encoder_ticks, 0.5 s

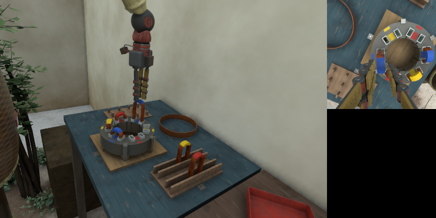R joints 1 27 38 82 -1 33 59, 617 -16 206, 0 -1 -100, -87 -50 1, 25. Torso joints 424. Base. Camera 245 -685 509, 55 72 -42, 82 -56 10
2065,2353,2480,2983,2042,2423,2718,25,424,0,0,2048

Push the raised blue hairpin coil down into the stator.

2064,2358,2477,2975,2047,2426,2715,0,424,0,0,2048
